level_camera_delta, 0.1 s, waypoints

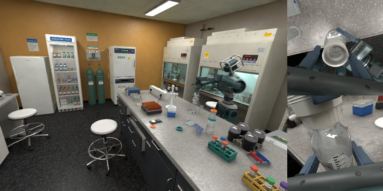R 774 618 1805, -41 24 -88, -90 1 43, 69. L 776 512 1811, -1 100 0, 9 0 100, 68. Base. Camera 1616, 1 30 95, 100 -4 0

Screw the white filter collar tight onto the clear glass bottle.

R500500500500500500490 L500500500500469500500
